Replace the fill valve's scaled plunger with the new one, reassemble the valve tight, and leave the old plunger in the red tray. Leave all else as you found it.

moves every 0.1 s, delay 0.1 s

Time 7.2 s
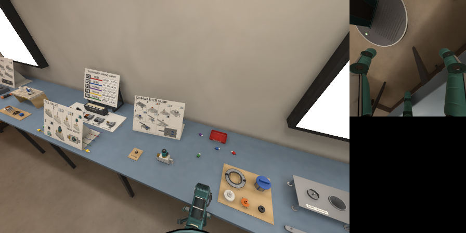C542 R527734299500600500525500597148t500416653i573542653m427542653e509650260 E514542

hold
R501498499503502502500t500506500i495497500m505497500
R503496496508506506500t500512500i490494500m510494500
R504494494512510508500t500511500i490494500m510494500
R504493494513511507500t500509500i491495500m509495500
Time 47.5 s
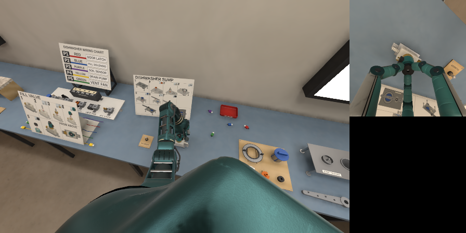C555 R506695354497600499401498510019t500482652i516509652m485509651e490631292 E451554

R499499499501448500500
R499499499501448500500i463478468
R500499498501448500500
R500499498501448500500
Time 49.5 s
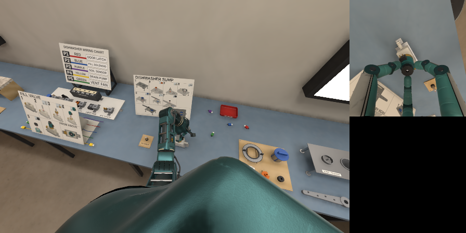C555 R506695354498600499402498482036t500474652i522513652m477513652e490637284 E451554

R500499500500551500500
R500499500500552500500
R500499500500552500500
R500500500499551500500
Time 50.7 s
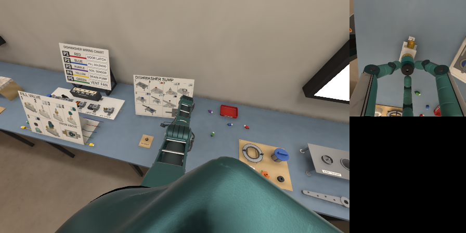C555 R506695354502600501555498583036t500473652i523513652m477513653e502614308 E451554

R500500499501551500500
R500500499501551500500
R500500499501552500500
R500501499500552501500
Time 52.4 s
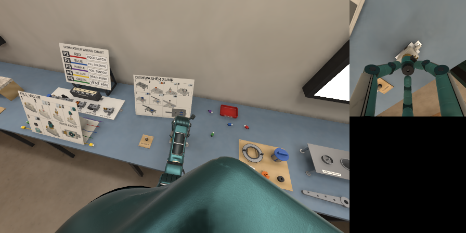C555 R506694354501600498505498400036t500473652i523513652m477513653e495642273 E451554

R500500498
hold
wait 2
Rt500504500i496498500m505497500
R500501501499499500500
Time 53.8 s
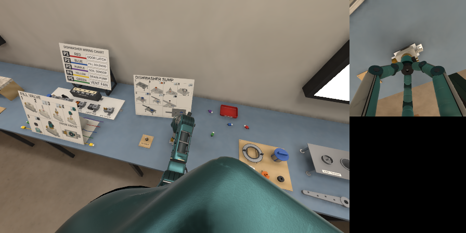C555 R506695354501600497544497410021t500480652i517510652m485509652e498640276 E451554

R500499500501448501500
R499499501500448500500i466480471
R499499501500448500500
R499499500500448500500
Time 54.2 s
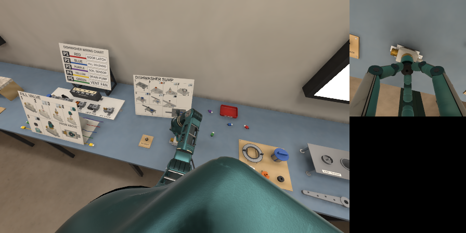C555 R506695354502600499594497467019t500481651i516509651m486508652e503635285 E451554

R499498500499448500500
R499498500499448500500
R499499500499448500500
R499499499500448500500
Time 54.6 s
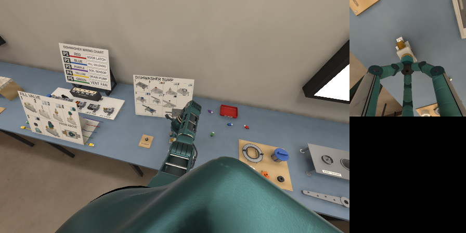C555 R506695354502600501590498543019t500481651i515509651m486508652e504624298 E451554

R499499499500448500500
R499498499499448500500
R499498499499447499500
R499499499500447499500
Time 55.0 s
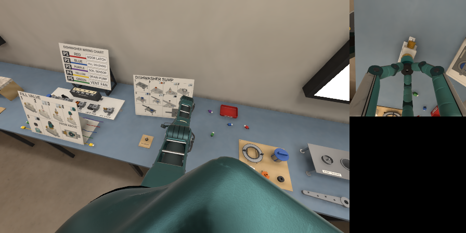C555 R506695354500600502534498594019t500481651i515509651m486508652e501613309 E451554

R500499498500448499500
R500499498500448499500
R500499498500448499500
R500500498500447499500i467480473m534479471
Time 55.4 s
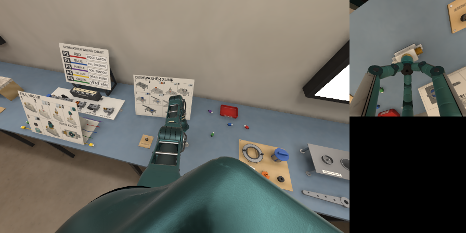C555 R506694354498600501458498591019t500480651i515509651m486508651e495617306 E451554

R500501499501447499500
R501501499501448500500i467480473m534479471
R501500499501448499500i468480473m534479471
R501500499501447499500i468479473m534479471
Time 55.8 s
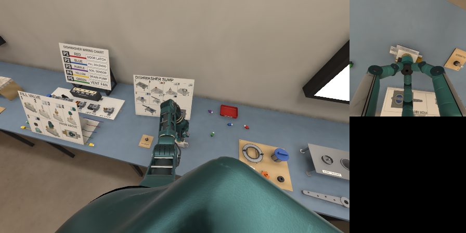C555 R506694354497600500406497534019t500480651i515509651m486508651e490629295 E451554

R501500499501447499500i468479473m534479471
R501500500502451500500i468479473m533479471
R502498500502469500500i468479473m533479471
R502496500i468479473m533478471
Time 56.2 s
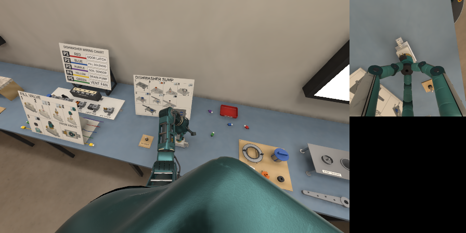C555 R506694354497600497409497459019t500480651i515509651m486508651e490638282 E451554

R501496500501498499500i468479473m533478471
R501498500i468479473m533478471
Ri468479473m533478471
Ri468479473m533478471
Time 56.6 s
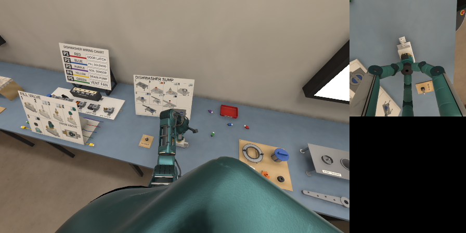C555 R506693354498600498413497450019t500480651i515509651m486508651e491639280 E451554

Ri468479473m533478471
Rt500531481i468479474m533478471
R501500501i468479474m533478471
Ri468478474m533478472
R501500501i468478474m533478472
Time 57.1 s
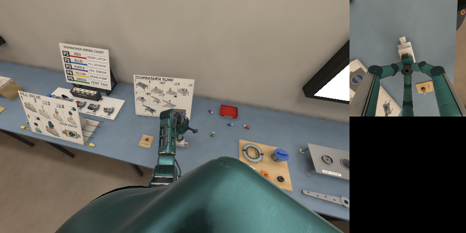C555 R506693354498600498413498450019t500480651i515509651m486508651e491639281 E451554

Ri468478474m533478472
Ri468478474m533477472
Ri469478474m533477472
R501497501i469478474m532477472
R500493500i469478474m532477472
R494492498i469478474m532477472
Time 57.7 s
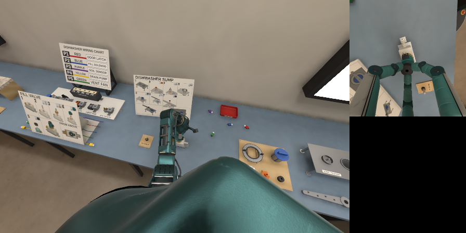C555 R506692354498600498413498450018t500480651i515509651m487508651e491638281 E451554

R484496494i469478474m531478473
R473502490i469478474m531478473
R464508487500499500500i469478474m531478473
R459514485500498500500i469477474m531478472
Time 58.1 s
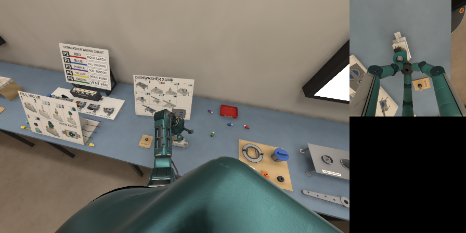C555 R498692351499600498413498450019t500480652i515509651m487508651e488640279 E451554

R458519484500498500500i469477474m531478473
R459522484500498500500i469477474m531478473
R462525485500498501500t500532480i469477474m531477473
R467527488i469477474m531477473
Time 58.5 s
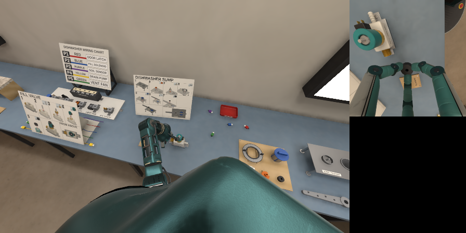C555 R480700345499600499415499447019t500480652i515509651m487508651e482642273 E451554

R474529490i470477474m531477473
R482529493500501500500i470477474m530477473
R490527496500503500500i470477474m530477473
R495523498i470477475m530477474
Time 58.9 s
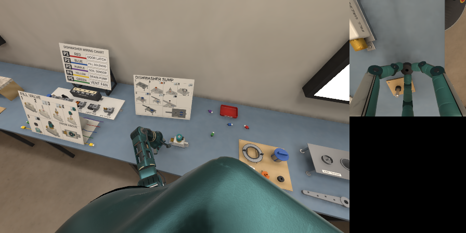C555 R470713341499600499415498448019t500480652i515509651m487508651e479642271 E451554

R498519500500501501500i470477475m530477474
R500515500i470477475m530477474
R501510500i470477475m530477474
R500505500i470477475m530477474
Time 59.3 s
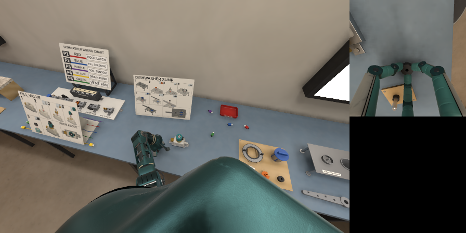C555 R469721340498600498414498449019t500480652i515509651m487508651e477641274 E451554

Ri470477475m530477474
Ri470477475m530477474
Ri470476475m530477474
Ri470476475m530477474
Rt500517491i483487489m516487489
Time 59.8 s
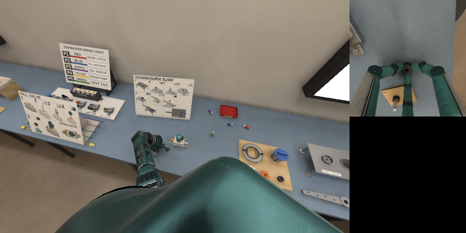C554 R469721341498600499414498450019t500480651i515509651m486508651e477640275 E451554

R500502500500501500500t500499500i499500500m501500500
Ri501500500m499500500
R500502500499501500500t500498501i501500500m499500500
R501502500499502500500t500498500i501500499m499501499
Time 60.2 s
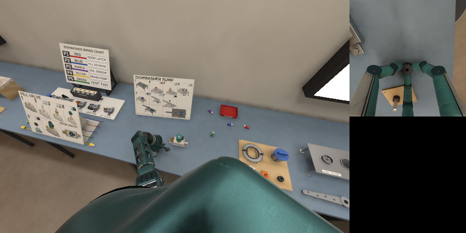C554 R469721341499600499413498450023t500478651i517510652m485509652e477640275 E451554

Rt500497500i501501499m498501499
R501499499500501500500t500489501i508505500m489506500
R500493499t500483502i513508501m484509501
R501483500500499500500i511506501m488507501
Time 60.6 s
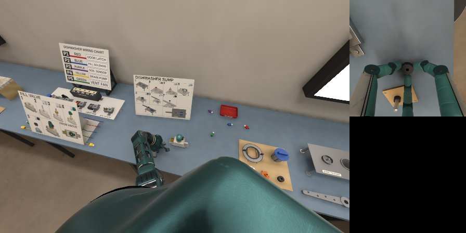C555 R469721340499600499412498452036t500472652i522513651m479512651e477640275 E451554

R504472502500496500500t500496500i505503500
R513466504500493500500t500502500i501501500m499501500
R524464508500492500500
R534466513500491500500
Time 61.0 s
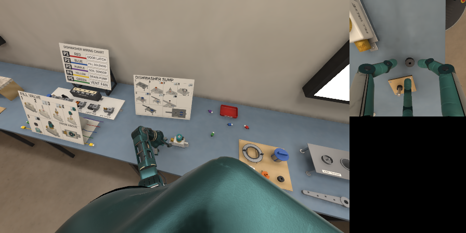C555 R473708342499600499416499446053t500464653i530517652m470517652e479642271 E451554

R539470515500492499500
R542474516500493499500
R544477517500493499500
R542481516500493499500
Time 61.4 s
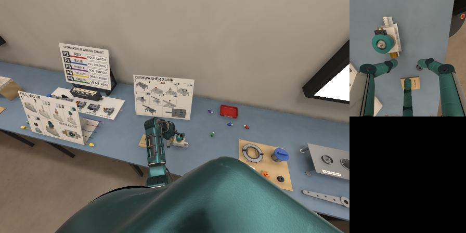C555 R490696348499600499423499437053t500465653i530517652m470517652e485642272 E451554

R537487514500494499500
R529495511501495500500
R518506506501496500500
R509514503
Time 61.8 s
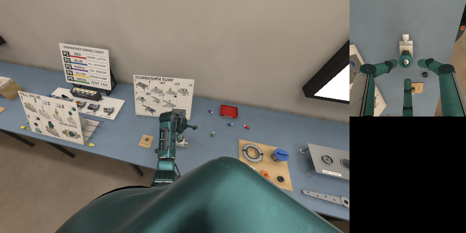C555 R505692354499600499429499430053t500465653i530517652m470517652e490641276 E451554

R502521501
R500521500
R499516499
R500509500
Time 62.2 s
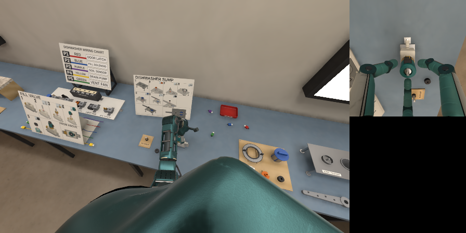C555 R506700354500600499429499429053t500465653i530517652m470517652e491641276 E451554

hold
hold
hold
Rt500505500i496498500m504498500
R500500500500501500500
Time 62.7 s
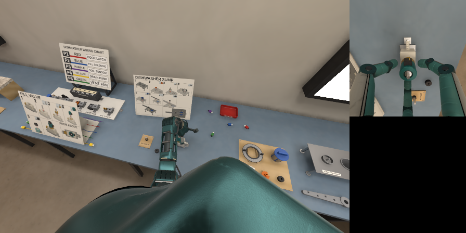C555 R506701354500600500429500429052t500466653i530517652m470517652e491641276 E451554

R500500500500502500500t500505500i496498500m504498500
Rt500505500i496498500m504498500
R499500500500501500500t500505500i496498500m504498500
R500500500500501500500t500505500i496498500m504498500
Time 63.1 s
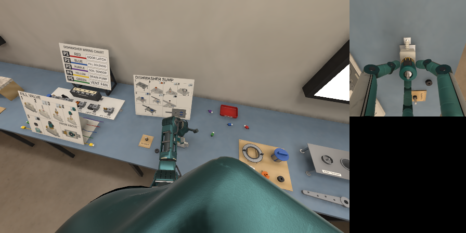C555 R506701354500600500428500431040t500473653i525514652m475515652e491641276 E451554

R500500500500501500500t500505500i496498500m504498500
Rt500505500i496498500m504498500
Rt500500499i499499500m499500500
Rt500506497i493496497m507496497
Rt500513495i485492493m515491493
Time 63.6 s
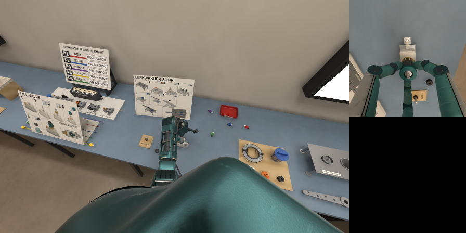C555 R506701354500600500427500432034t500476653i522513653m477513653e491640277 E451554

Rt500513495
R500496500
R500490500
R500482500
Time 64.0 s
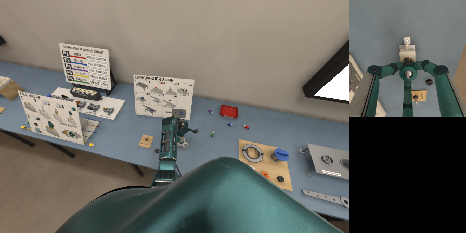C555 R506701354500600500427500432031t500478652i521512652m478512652e491641276 E451554

R500472500
R501468499t500512494i484491492m516491492
R503471499500501500500t500514494i482490491m518490492
R509479496499504500500t500515493i480489489m519489490
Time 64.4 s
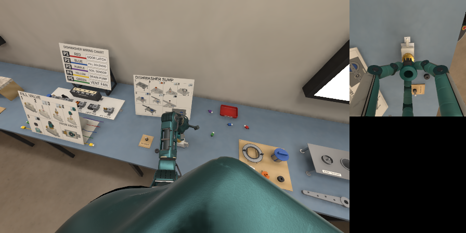C555 R506690354500600500427500432031t500478652i521512652m479512652e491640277 E451554

R518488493499506500500
R528499489500508500500
R536510485500511500500
R539519484500512500500
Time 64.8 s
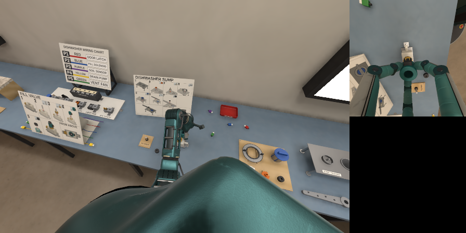C555 R514685351500600500422500438030t500478652i521512652m479512652e494641276 E451554

R538525484500512499500
R535529486500512499500
R531531488500511500500
R526531489500509500500
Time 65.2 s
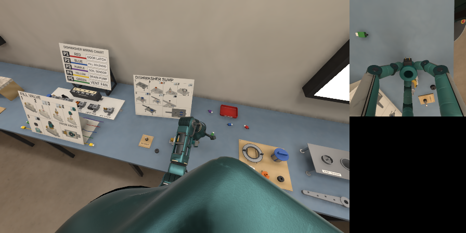C555 R530695345500600500412500453030t500478652i521512652m479512652e498642273 E451554

R520530492500506499500
R513529494500504499500
R507526496500503499500
R503523498
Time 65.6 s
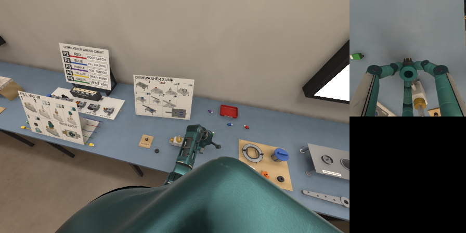C555 R539709341500600499407499463030t500478652i521512652m479512652e501641273 E451554

R501518500
R500513500
R500509500
R500505500
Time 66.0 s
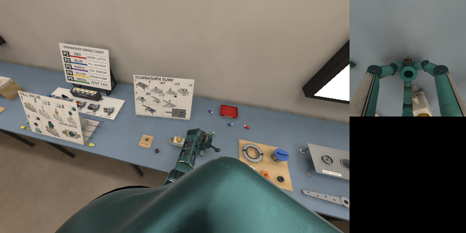C555 R540717341500600499407500464030t500478652i521512652m479512652e502640275 E451554

hold
R499500500
hold
hold
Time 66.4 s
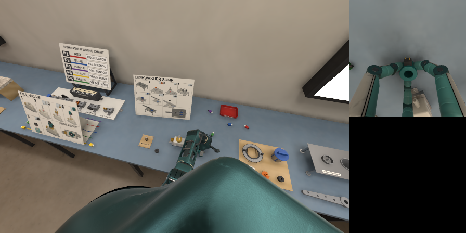C555 R540719341500600499407500464030t500478652i521512652m479512652e502640276 E451554

R500500499500501500500
Rt500511495i485491493m515492493
Rt500504499i495497498m505497498
R500500500500501500500t500499500i501500500m499500500
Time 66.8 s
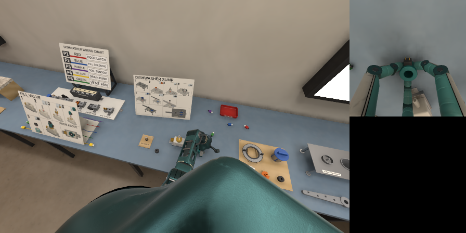C555 R540719341500600499406500465030t500478652i521512652m479512652e502640276 E451554

Rt500499500
R500501500500502500500t500498500i501501500m499501500
Rt500498500i502501500m498501500
R500499500500501500500t500493500i505503500m495503500
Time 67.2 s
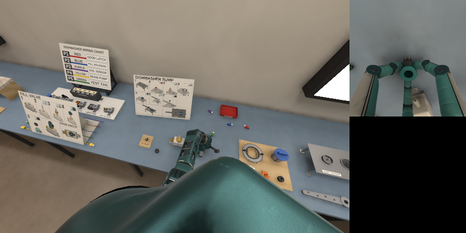C555 R540719341500600500406500467035t500476652i523513652m477513652e502640276 E451554

R500494500t500492500i506504500m494504500
R500488500500501500500i504502500m496502500
R499480500500502500500i502501500
R498473500500505500500
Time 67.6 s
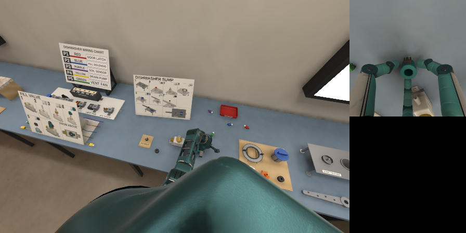C555 R540716341500600500405500468048t500468652i528516652m472516652e502640275 E451554

R493471503500510501500
R486472506499515501500
R479473510499517501500
R473475512500517501500
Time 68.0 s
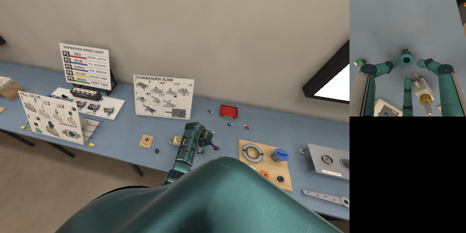C554 R537704342500600500402500482049t500467652i528516652m472516652e500640276 E451554

R468478513500517501500
R465481514499517502500
R464484515499517502500
R464487515500517502500
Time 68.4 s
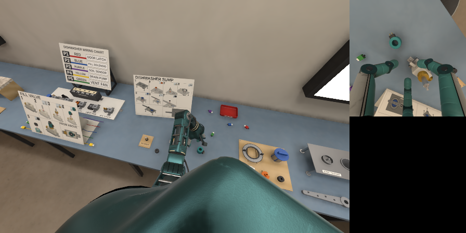C555 R524695347498600500400498508049t500467652i528516652m472516652e497637283 E451554

R467491513500515502500
R472495511500512501500
R480500508
R489503505
